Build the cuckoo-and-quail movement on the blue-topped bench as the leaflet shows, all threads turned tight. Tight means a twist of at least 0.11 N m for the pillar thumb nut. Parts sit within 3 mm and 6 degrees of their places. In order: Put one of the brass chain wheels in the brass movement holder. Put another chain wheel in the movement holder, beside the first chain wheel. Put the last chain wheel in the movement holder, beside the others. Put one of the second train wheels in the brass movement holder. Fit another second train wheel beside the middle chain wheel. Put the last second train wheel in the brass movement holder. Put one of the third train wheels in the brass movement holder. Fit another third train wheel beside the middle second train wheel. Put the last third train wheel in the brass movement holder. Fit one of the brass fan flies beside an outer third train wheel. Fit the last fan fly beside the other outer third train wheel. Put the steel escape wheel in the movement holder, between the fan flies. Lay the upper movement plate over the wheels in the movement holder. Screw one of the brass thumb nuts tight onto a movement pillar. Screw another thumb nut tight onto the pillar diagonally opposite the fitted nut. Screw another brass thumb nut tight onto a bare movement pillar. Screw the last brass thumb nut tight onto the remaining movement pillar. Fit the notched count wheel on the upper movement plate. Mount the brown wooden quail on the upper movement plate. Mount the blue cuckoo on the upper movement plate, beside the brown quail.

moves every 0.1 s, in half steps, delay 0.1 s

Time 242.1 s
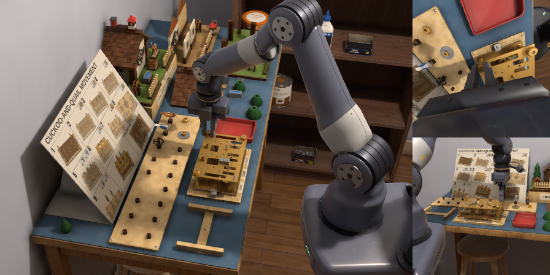C541 R504773565500600500593500464016e552657526

R502500499500616500500
R504500499500572500500
R505498497500526500500
hold
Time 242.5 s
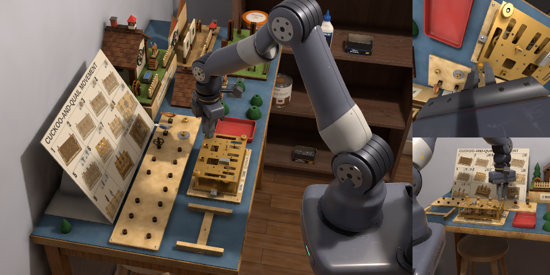C541 R504773565500600500547500412016e552657526

hold
R503498497498500499510
R503498497498500499508
hold
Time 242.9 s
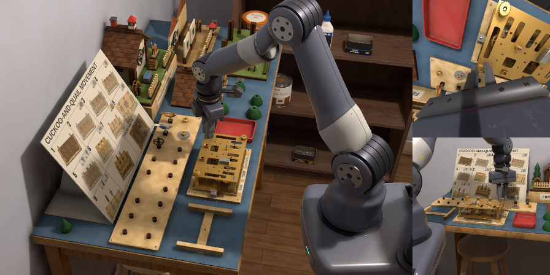C541 R504773565500600500542500409020e552657526

R502500501
R502498501
R500488500500492500500
R500478500502482501500
R495472509502462501500
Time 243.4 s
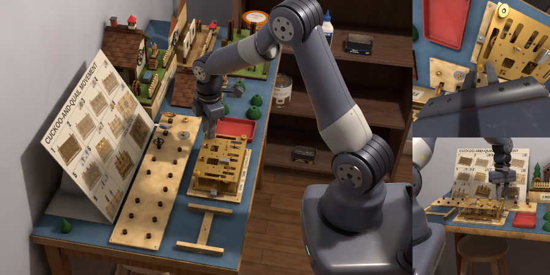C541 R504772564500600499544500410024e553657526

R490474520500442500500
R482486532498422499500
R477498543498408499500
R473502548500400500500
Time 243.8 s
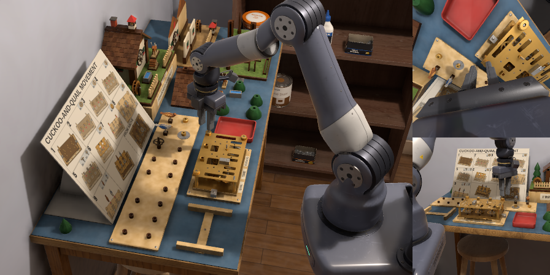C541 R502767569500600500577500436024e553657527

R473502548500396500500
R475502547500398500500
R475502549500400500500
R473502548500398500500
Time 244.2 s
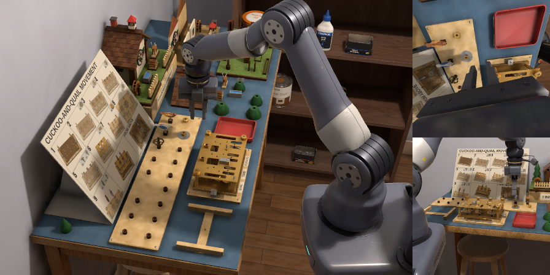C541 R497768578500600500600500498024e548663533

R473502548500396500500
R473502546500398500500
R473502546500398500500
R480506540500414500500
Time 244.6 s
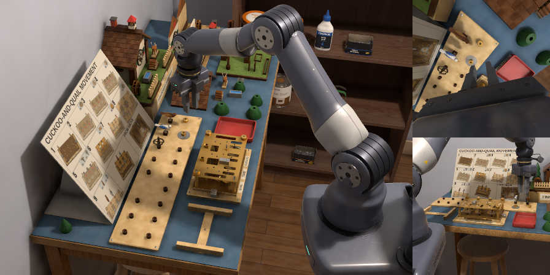C541 R490768590500600500566500575024e544671539

R484514533499430502500
R490534518499458502500
R496550507500482500500
R500548500
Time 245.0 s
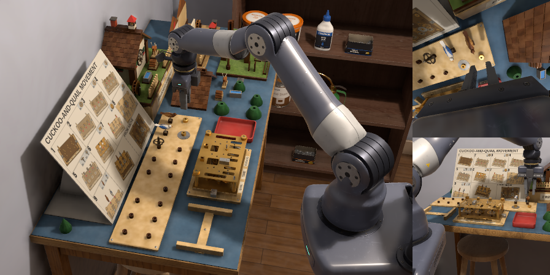C541 R486771597500600500523500597024e541679544

R501536498
R501518498
R502508499
hold
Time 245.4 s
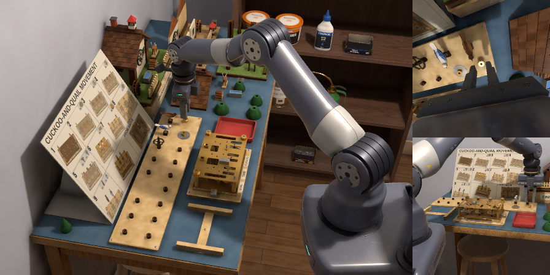C541 R485780597500600500519500598024e539683546

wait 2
R501498498
R501500498
R500510500
R502520501
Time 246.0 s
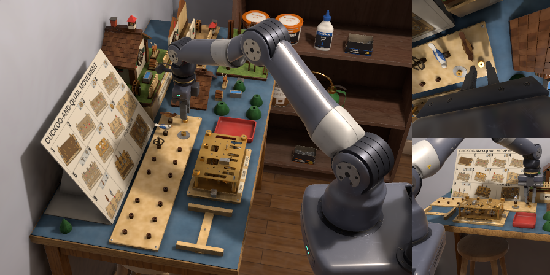C541 R485781597500600500519500598024e539683546

R502524501
R502524499
R501516498
R501508498
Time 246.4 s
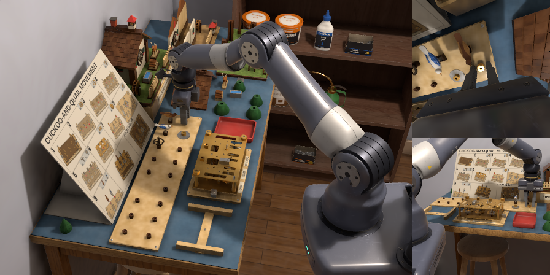C541 R486787598500600499519500598024e538686547

hold
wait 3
R502498501500500500476
hold
hold
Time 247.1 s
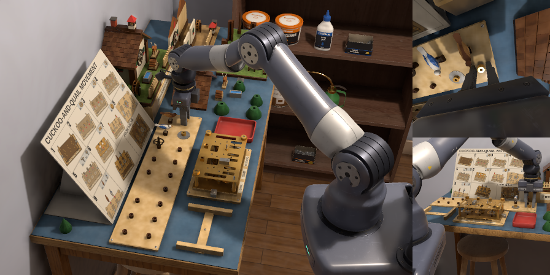C541 R485787598500600500519500598023e538687547

hold
R501496498
R501488498502492501500
R501474498500484500500
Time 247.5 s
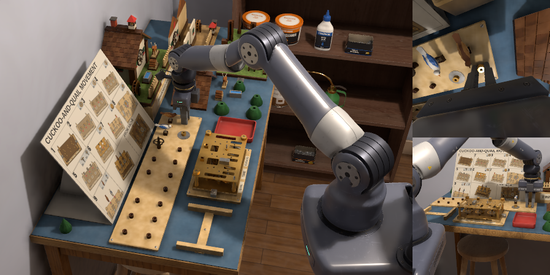C541 R485787598500600500519500598016e538687547

R502452499500468500500
R502432499500454500500
R504418495500444500500
R506418487498438499500
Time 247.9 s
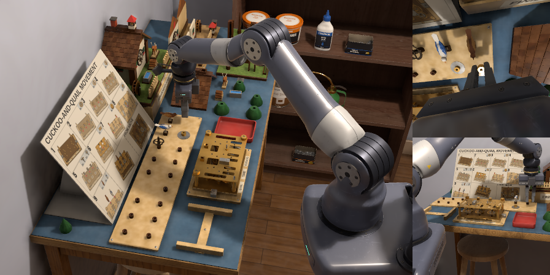C541 R486778598500600500497500600016e540682545

R515438471498436499500
R523464451500436500500
R534482429500432500500
R541492414500428500500
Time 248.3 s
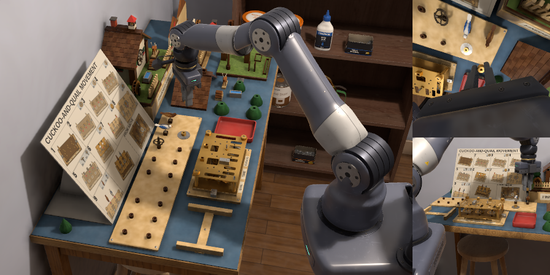C541 R488765592500600500451500587016e544671539

R545498405498424499500
R545498405498424499500
R545498405498424499500
R543498406498426499500
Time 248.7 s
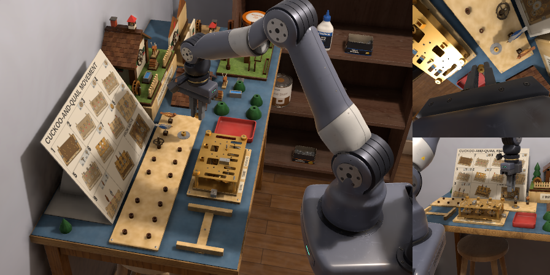C541 R498764572500600500412500548016e551658528

R545498405498424499500
R545498407500424500500
R545498405500424500500
R545498407498426499500
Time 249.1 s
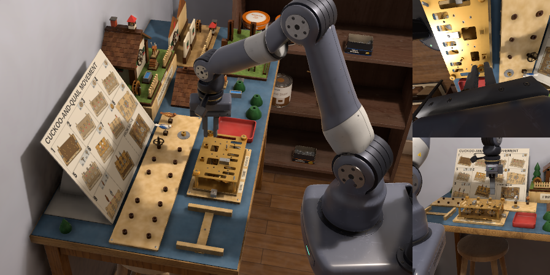C541 R506764554500600500400500500016e559650516

R545498407498424499500
R543498406498424499500
R537498417498434499500
R533498431498444499500
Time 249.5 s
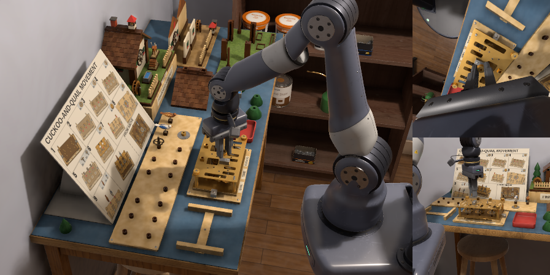C541 R516764531500600500420500441016e567644505

R523500453498460499500
R515500471498476499500
R507500485500488500500
R504498493500494500500
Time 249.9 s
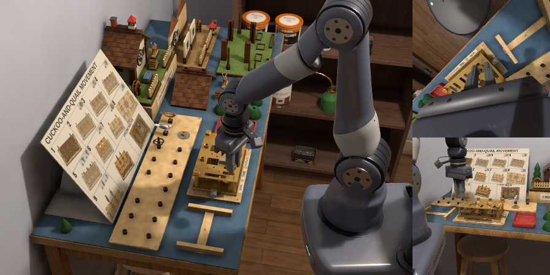C541 R522764521500600500441500419016e572641500

hold
hold
R499500502
hold
hold
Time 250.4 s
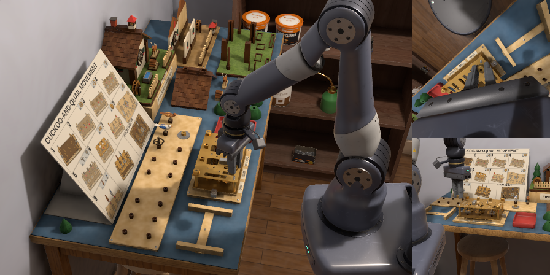C541 R522764519500600500445500417016e573641500

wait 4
R502508501
R502518501
R502524501
R502526501
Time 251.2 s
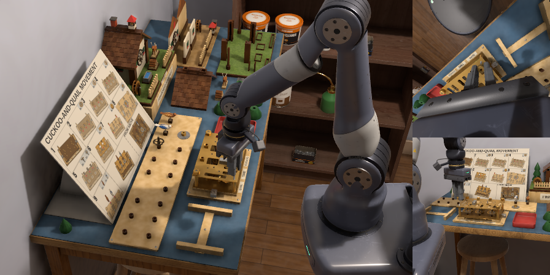C541 R522767519500600500445500417016e571642500

R502522501
R502516501
hold
hold
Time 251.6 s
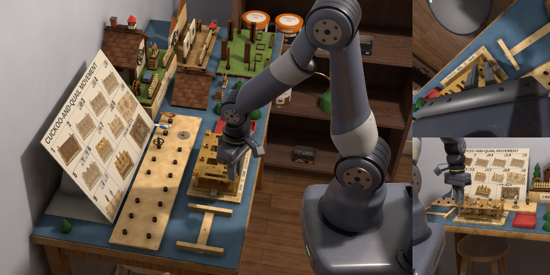C541 R523771519500600500444500417016e567643502

R500500500
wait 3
R500504500
R500510500500508500500
R502508501500550500500
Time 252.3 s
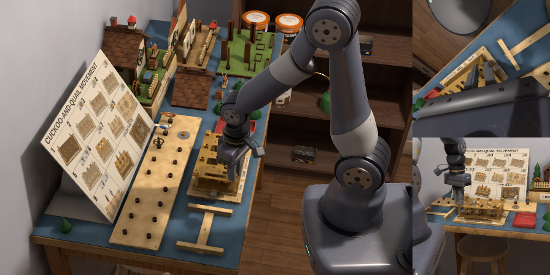C541 R523771519500600500444500417016e566643502

R502502501500596500500
R502502501502616501504
R502502501502618501500
R502502501500620500500
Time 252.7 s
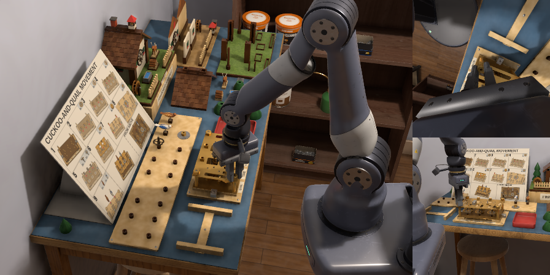C541 R523772519500600500408500461016e566644502

R504502501500622500500
R504502499500622500500
R504502499501622498500
R504502499501622498500
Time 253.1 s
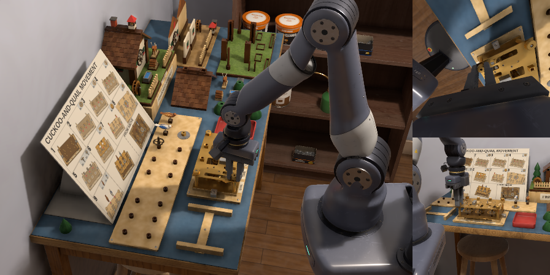C541 R523772519499600500412499548016e566644502

R504502499500618500500
R504502499500618500500
R504502499500622500500
R505502497500620500500
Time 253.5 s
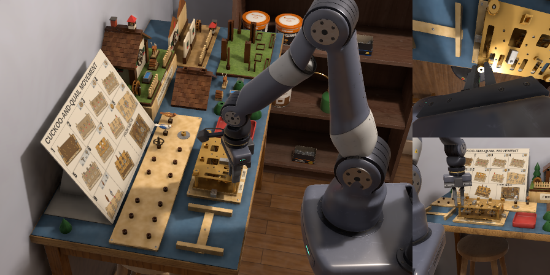C541 R523772519499600500483500599016e566644502

R505502497500620500500
R503502497501622498500
R503502497499622498500
R503502497500618500500
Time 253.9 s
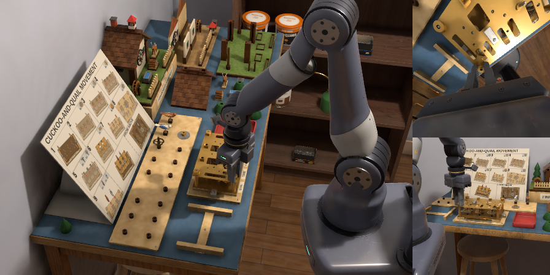C541 R523772519500600501567500574016e566644502

R503502497500620500500
R503500497500620500500
R503500497500620500500
R501500498500620500500
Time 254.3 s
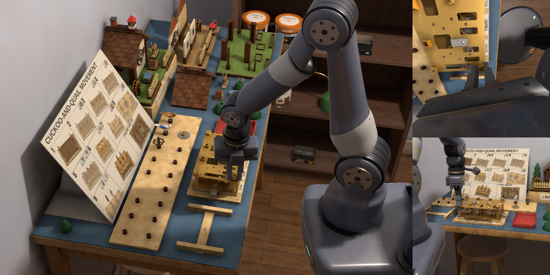C541 R523772519500600501600500506016e566644502

R501500498500622500500
R501500498500622500500
R501500498500620500500
R501500498502620501500
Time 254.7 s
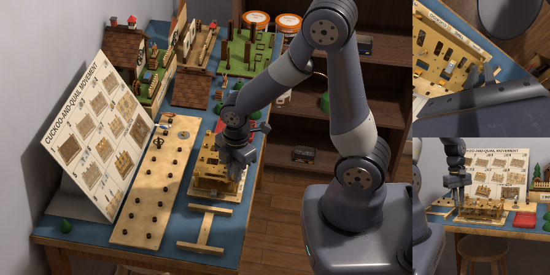C541 R523772519500600500558500419016e565644502

R501500498502612501500
R501500498499570502500
hold
R501500498500504500500
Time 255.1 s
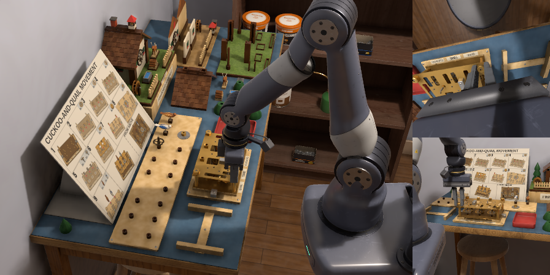C541 R522773519500600500490500400016e565644502

hold
hold
R501500498500450500510
R501500498498400499505
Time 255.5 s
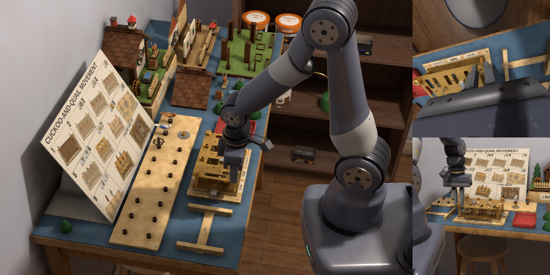C541 R522773519500600500486500401016e565644502

R501500498498382499500
R502500501500382500500
R502500501500380500500
R500500500498380499500
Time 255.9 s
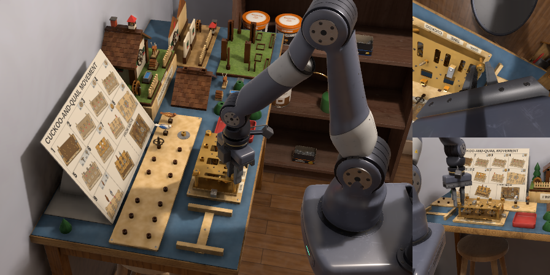C541 R523773519500600500561500421021e565644502

R499498502498382499500
R501498502500382500500
R502500501500378500500
R500500500498380499500
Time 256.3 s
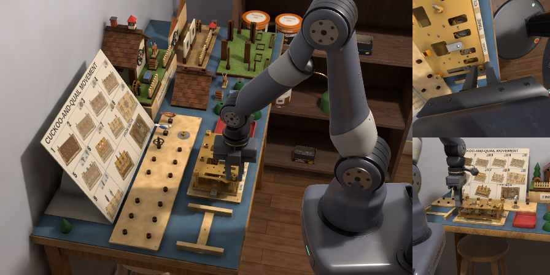C541 R523773519500600500600500499021e565644502

R500500500498382499500
R500500500498380499500
R502500501500382500500
R502498501500378500500
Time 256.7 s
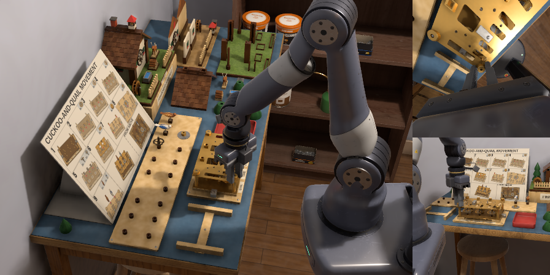C541 R523773519500600500564500577021e565644503

R500498500498382499500
R500500500498380499500
R502500501500380500500
R502500501500382500500
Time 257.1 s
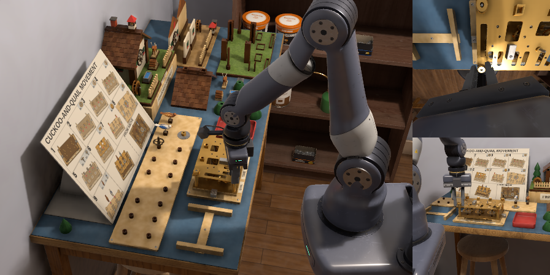C541 R523773519500600500478500598021e565644503

R500498500500380500500
R500500500500382500500
R500500500498380499500
R502500501498382499500
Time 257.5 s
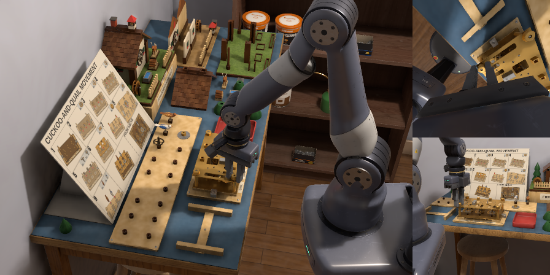C541 R523773519500600500415500553021e565644502

R502498501500378500500
R502498501500380500500
R500500500500380500500
R500500500498390499500
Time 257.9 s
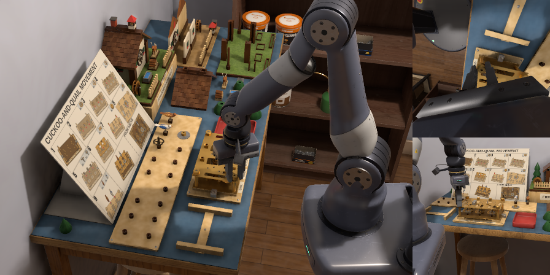C541 R523772519500600500410500457021e566644502

R500500500498430499500
R500500500500472500500
hold
R502498501
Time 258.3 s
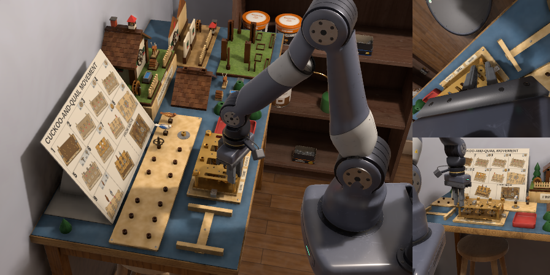C541 R523773519500600500445500417021e565644502

R502498501500510500490
R502500501500550500500
R500500500500594500500
R500500500502616501500
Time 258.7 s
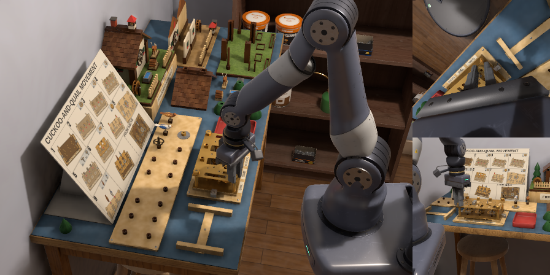C541 R523773519500600500432500426016e565644502

R500500500502618501494
R502500501500618500500
R502500501500620500500
R502500501502622501500
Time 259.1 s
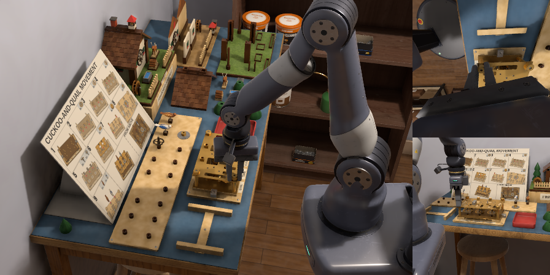C541 R523773519500600500400500505016e565644502

R504500501502622501500
R504500501500620500500
R504500501500618500500
R504500499500620500500
